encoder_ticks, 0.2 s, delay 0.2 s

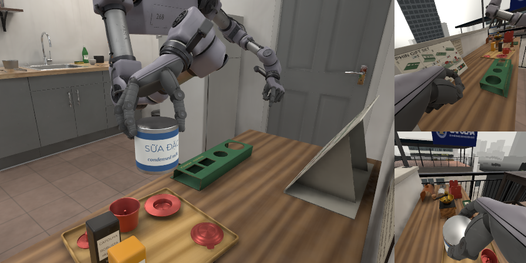R joints 17 8 103 -41 -107 111, 482 -456 294, 48 -26 -84, -48 -88 0, 67, tips 15 9 125, 24 89 126, 5 91 125, -14 84 122, -36 84 109. L joints -30 70 116 109 -36 -35, 330 331 167, -13 -43 -89, -80 57 -16, 0, tips 33 -78 95, 26 -111 121, 5 -40 64, -11 -38 59, -27 -36 55. Torso joints 573. Base. Camera 789 -737 435, -58 74 -34, 78 63 3
2245,2144,3221,1582,835,3310,67,15,9,125,24,89,126,5,91,125,-14,84,122,-36,84,109,1704,2841,3373,3284,1636,1650,0,33,-78,95,26,-111,121,5,-40,64,-11,-38,59,-27,-36,55,573,0,0,2048

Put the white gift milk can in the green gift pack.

2245,2142,3222,1580,835,3310,52,18,39,121,23,74,126,5,79,124,-14,81,122,-36,84,109,1704,2843,3372,3287,1636,1648,0,33,-78,95,26,-111,121,5,-40,64,-11,-38,58,-27,-37,55,573,-16,24,2096
